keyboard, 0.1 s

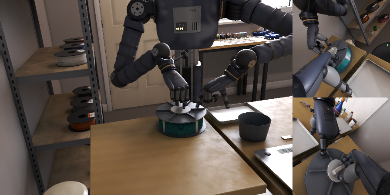R 109 409 938, 0 100 0, 47 0 -88, 12, tips 12 27 124, 16 65 125, 6 44 69, -10 40 61, -21 40 55. L 239 431 957, -5 100 -1, 99 5 -11, 72, tips 15 12 123, 15 -106 123, 7 -43 74, -10 -40 66, -22 -39 60. Base. Camera 502, -2 37 93, 100 6 0

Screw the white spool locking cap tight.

R> e6 x2 index 0 1 0 L> x15 index 0 2 1
